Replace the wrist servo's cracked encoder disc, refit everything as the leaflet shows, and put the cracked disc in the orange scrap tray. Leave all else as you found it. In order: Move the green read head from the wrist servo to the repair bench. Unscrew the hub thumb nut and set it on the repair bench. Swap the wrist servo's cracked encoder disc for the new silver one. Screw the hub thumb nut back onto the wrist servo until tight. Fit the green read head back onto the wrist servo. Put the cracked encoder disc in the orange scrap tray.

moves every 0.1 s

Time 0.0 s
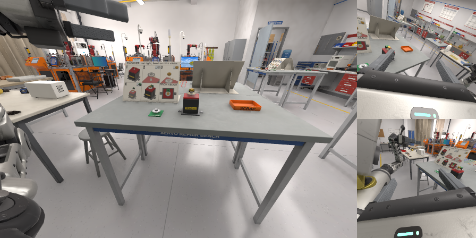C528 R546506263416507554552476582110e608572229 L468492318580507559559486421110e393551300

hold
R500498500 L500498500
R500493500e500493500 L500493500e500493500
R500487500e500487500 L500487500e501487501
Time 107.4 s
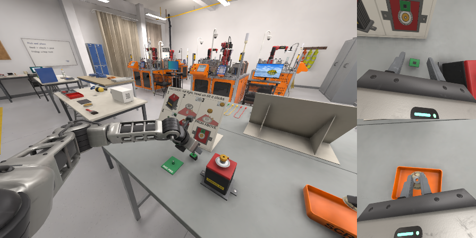C528 R628591297522575562594500466018e618562192 L518595356548577542566500425058e421552318

L500501500
hold
hold
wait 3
L500504500500500500490
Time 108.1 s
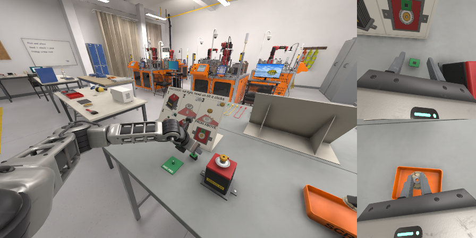C528 R628591297522575562594500466018e618562192 L518595356548577543567500426058e421552318

L500510500
L500516499
L500519499
L500519499
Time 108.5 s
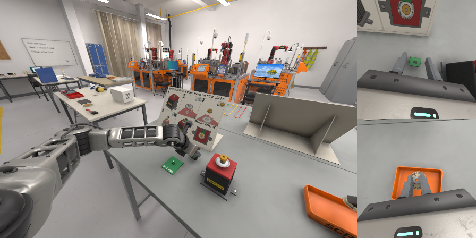C528 R628591297522575562594500466018e618562192 L518601356548577543567500426048e421555317

L500516500
L500510500
L500506500
hold
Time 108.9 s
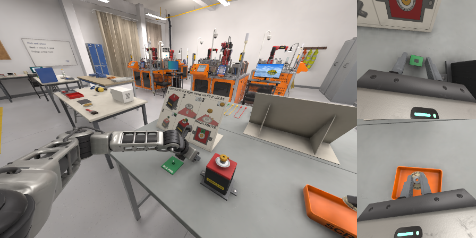C528 R628591297522575562594500466018e618562192 L518606356548577543567500426048e422557317

hold
hold
L500500500500500500460
L500500500500500500460
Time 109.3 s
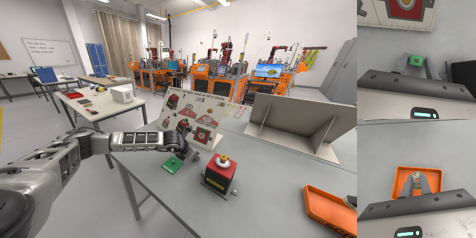C528 R629591297522575562594500466018e618562192 L518606356548577543567500426043e422557317

L500500500500500500460
L500500500500500500490
L500500500500500500490
L500500500500500500490
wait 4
L500495500
L500488500
L501477499500499500500
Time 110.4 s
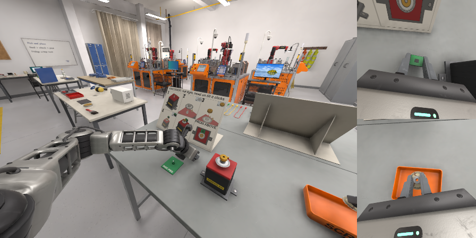C528 R629591297522575562594500466018e618562192 L518604356548577543567500426031e422556317

L503467497500498500500
L507459493500496500500
L512455489500495500500e513484510
L518456483500495500500
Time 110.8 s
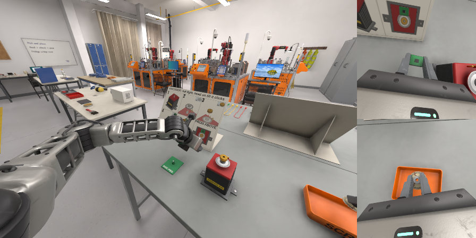C528 R629591297523575562594500466018e618562192 L521588353546577545571500429031e425551320

L523461478500495500500
L528469472500495500500
L531476469500495500500
L532485469500495500500
